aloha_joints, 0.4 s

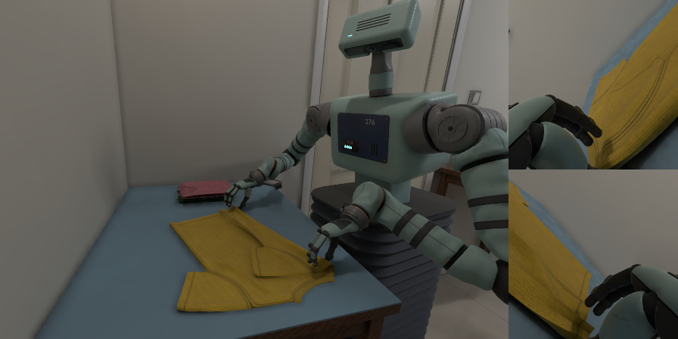R joints -3 50 -21 135 8 -53 65, 417 -233 26, 44 9 -89, 88 16 45, 38, tips 13 13 105, 18 64 105, 3 64 105. L joints 15 38 -59 142 4 -117 110, 346 142 26, 37 5 -93, -92 -13 -37, 38, tips 13 -14 105, 18 -64 106, 3 -65 105. Torso joints 205. Base. Camera 714 542 371, -41 -88 -25, -91 42 4
[0.259, 0.660, -1.031, 2.485, 0.068, -2.044, 1.917, 0.47, 0.013, -0.014, 0.105, 0.018, -0.064, 0.106, 0.003, -0.065, 0.105, -0.053, 0.873, -0.375, 2.354, 0.143, -0.927, 1.132, 0.48, 0.013, 0.013, 0.105, 0.018, 0.064, 0.105, 0.003, 0.064, 0.105, 0.205, 0.000, 0.000, 0.000]

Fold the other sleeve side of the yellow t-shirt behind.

[0.249, 0.625, -1.007, 2.495, 0.082, -2.086, 1.904, 0.47, 0.013, -0.014, 0.104, 0.017, -0.065, 0.105, 0.003, -0.065, 0.105, -0.048, 0.881, -0.367, 2.368, 0.164, -0.945, 1.134, 0.46, 0.013, 0.015, 0.105, 0.018, 0.064, 0.105, 0.004, 0.065, 0.105, 0.205, 0.000, 0.000, 0.000]
